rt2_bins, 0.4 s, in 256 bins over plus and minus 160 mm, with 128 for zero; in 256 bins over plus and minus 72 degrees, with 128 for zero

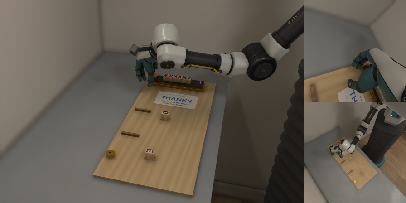R 509 -435 77, -1 0 -100, 24 -97 0, 36, tips 15 21 124, 24 73 125, 6 72 125, -10 40 66, -21 39 60. Base. Camera 774 592 654, -23 -82 -53, -96 26 1

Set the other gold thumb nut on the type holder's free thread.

0 169 193 128 127 128 161 160 128 128 128 128 128 128 128 128 128 128 128 128 128 128 128 128 128 128
